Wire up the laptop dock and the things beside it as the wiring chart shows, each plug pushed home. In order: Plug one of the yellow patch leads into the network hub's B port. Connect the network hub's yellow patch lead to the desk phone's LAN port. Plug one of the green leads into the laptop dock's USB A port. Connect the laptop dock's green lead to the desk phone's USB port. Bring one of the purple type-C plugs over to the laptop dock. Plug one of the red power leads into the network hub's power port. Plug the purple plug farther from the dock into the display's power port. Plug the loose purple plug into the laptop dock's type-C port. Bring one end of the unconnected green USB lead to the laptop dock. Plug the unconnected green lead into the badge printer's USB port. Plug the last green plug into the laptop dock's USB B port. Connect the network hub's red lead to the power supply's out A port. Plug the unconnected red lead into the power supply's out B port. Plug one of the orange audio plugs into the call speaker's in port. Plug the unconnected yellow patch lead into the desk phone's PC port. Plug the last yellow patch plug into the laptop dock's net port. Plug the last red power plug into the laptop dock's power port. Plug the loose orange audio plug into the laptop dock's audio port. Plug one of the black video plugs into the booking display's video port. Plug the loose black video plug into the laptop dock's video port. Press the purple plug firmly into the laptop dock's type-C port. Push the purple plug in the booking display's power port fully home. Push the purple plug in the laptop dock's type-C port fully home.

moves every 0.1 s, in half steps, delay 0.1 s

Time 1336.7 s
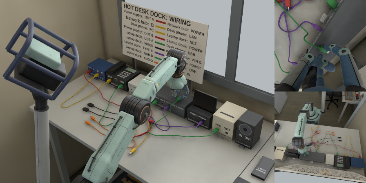C535 R533767609502599511561490579031t500529602i518511647m482511646e483722532

R500512500
R500510500
R500508500
R500510500
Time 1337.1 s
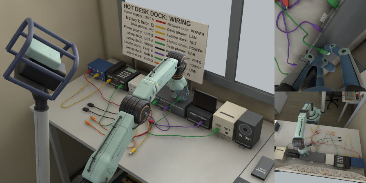C535 R533770609502599511561490579031t500529602i518511647m482511646e483722532

R500510500
R500500500
Rm499500501
hold
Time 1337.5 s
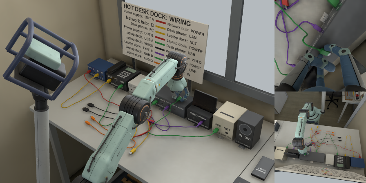C535 R534770609503599511561490579031t500528602i518511647m482511646e482721532

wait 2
Rm500499501
hold
R500500500
R500500500m500499500
R500500500m499499499
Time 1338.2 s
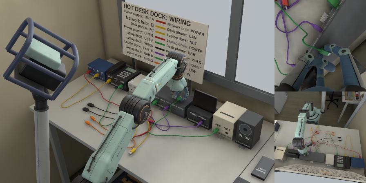C535 R534770609503599511561490579031t500529602i518511647m482511647e482721532

Rm499499498
hold
Rm500501500
Ri495497500m506498501
Ri492495500m508496501
hold
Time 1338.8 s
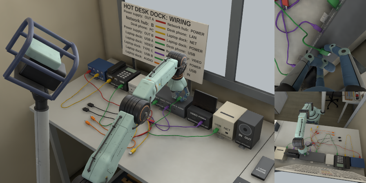C535 R534770609502599511561490579030t500529602i517510647m483510646e482722532

Ri492496499m508496499
Ri488495497m511495498
Ri483495494m515494496
Ri480495491m518494493
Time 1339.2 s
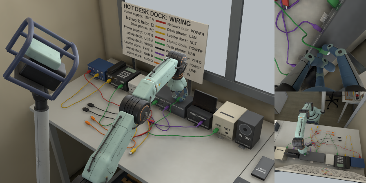C535 R534770609503599511561489579024t500529602i515506649m486506648e482721532

Ri477496488m520495490
Ri477498488m520497489
hold
hold
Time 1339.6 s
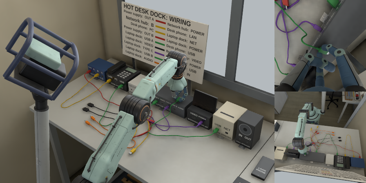C535 R534770609503599511561489579022t500529602i514505649m487505649e482721532

hold
R498492501502502499500
R495482499501506495500
R489480490500508493500
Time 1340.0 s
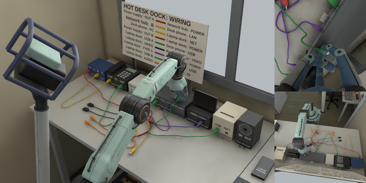C535 R533769609503599512561489578022t500529602i513505648m486505648e482721532

R483486482501506495500
R474496471500502496500
R468502461498502497500
R466506457
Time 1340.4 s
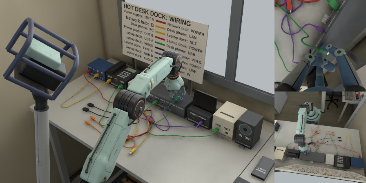C535 R530767605508599512564486576022t500528602i513505648m486505648e477709526

R467506459
R466506462500502500500
R467506464500504500500
R469512463500504500500
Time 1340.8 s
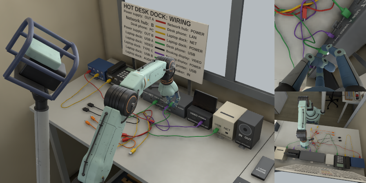C535 R522768596509599511565485575022t500529602i513505648m486505648e470697516

R469518463502504499500
R469524467502504499500
R475530473502504499500
R491534492501502497500
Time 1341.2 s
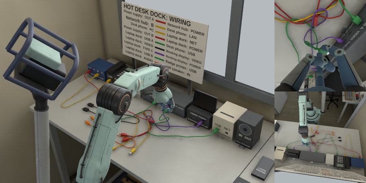C535 R515772588511599512567484572022t500528602i513505648m486505648e465690508

R504534511500502496500
R516530528497500495500
R523522535497500495500
R522516534497500495500
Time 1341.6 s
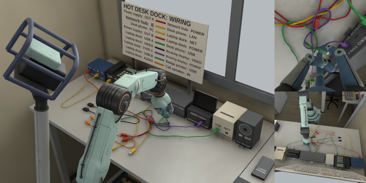C535 R516779589514598511567482572022t500529602i513505648m486505648e466691511

R522510529
R518504527499500498500
R515502521499502498500
R509502511
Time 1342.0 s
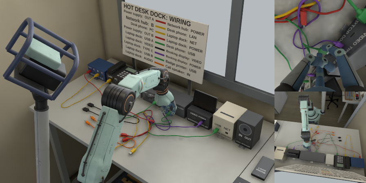C535 R520781596516598510567482572022t500528602i513505648m486505648e469697517

hold
R500498500
hold
hold
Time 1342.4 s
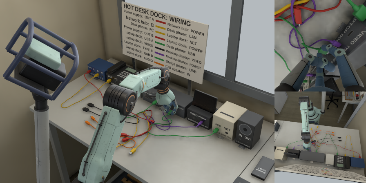C535 R521781598517598509568482571022t500529602i513505648m486505648e470699519

hold
hold
R501500502501498497500
R504500502501498495500
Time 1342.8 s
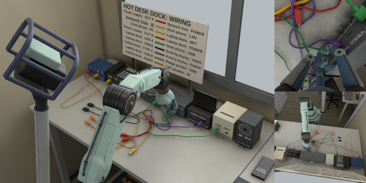C535 R521781598517598509568482572022t500528602i513505648m486505648e470699519

R503500505
R502500503502500496500
R502502503502500496500
R502500503502500496500
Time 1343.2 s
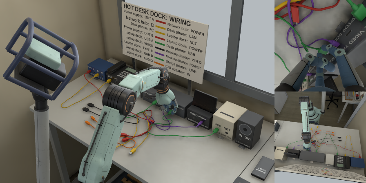C535 R522781599520597510566479572022t500529602i513505648m486505648e469698519

hold
hold
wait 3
R503502501
hold
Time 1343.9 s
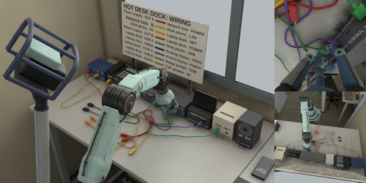C535 R523781599521597511566477572022t500529602i513505648m486505648e469698518

R503500501
R501500502
R501500502
R501500502
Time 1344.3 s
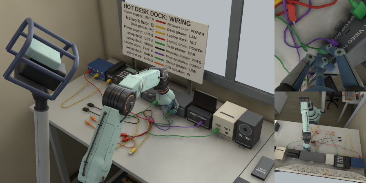C535 R523782599521597511566477572022t500528602i513505648m486505648e469698519

R501500502
R504500502
hold
hold
